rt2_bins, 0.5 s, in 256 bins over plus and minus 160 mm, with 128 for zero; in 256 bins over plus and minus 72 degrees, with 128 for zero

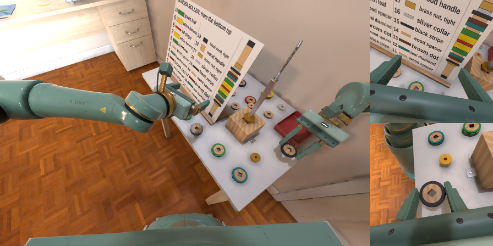R 371 -352 756, -37 60 -71, 85 53 0, 48. L 538 -38 843, 66 -59 -47, -66 -75 0, 110. Base. Camera 217 -4 1183, 53 -2 -85, -5 -100 0

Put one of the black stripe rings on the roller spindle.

0 149 155 206 128 128 114 166 128 128 128 128 128 128 0 128 128 128
